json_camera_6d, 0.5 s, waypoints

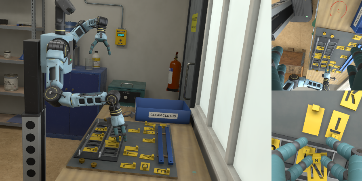R -76 244 1426, 16 95 28, 17 25 -95, 30, tips 19 -23 131, 19 23 131, -19 13 129, -19 -14 129. L -247 -265 1923, -4 99 -11, 99 5 12, 112, tips 19 66 131, 19 -66 131, -19 -66 131, -19 66 131. Base. Camera 652, 7 -97 -23
{"right": {"position": [-0.076, 0.244, 1.426], "rotation": [0.972, -0.202, 0.117, 0.166, 0.249, -0.954], "gripper": 0.030, "thumb": [0.019, -0.023, 0.131], "index": [0.019, 0.023, 0.131], "middle": [-0.019, 0.013, 0.129], "ring": [-0.019, -0.014, 0.129]}, "left": {"position": [-0.247, -0.265, 1.923], "rotation": [-0.121, 0.107, 0.987, 0.992, 0.052, 0.116], "gripper": 0.112, "thumb": [0.019, 0.066, 0.131], "index": [0.019, -0.066, 0.131], "middle": [-0.019, -0.066, 0.131], "ring": [-0.019, 0.066, 0.131]}, "base": [0.000, 0.000, 0.000]}

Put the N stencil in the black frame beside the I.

{"right": {"position": [-0.082, 0.275, 1.407], "rotation": [0.984, -0.141, -0.112, -0.078, 0.229, -0.970], "gripper": 0.030, "thumb": [0.019, -0.023, 0.131], "index": [0.019, 0.023, 0.131], "middle": [-0.019, 0.001, 0.124], "ring": [-0.019, -0.002, 0.124]}, "left": {"position": [-0.247, -0.265, 1.923], "rotation": [-0.121, 0.108, 0.987, 0.992, 0.053, 0.116], "gripper": 0.112, "thumb": [0.019, 0.066, 0.131], "index": [0.019, -0.066, 0.131], "middle": [-0.019, -0.066, 0.131], "ring": [-0.019, 0.066, 0.131]}, "base": [0.000, 0.000, 0.000]}
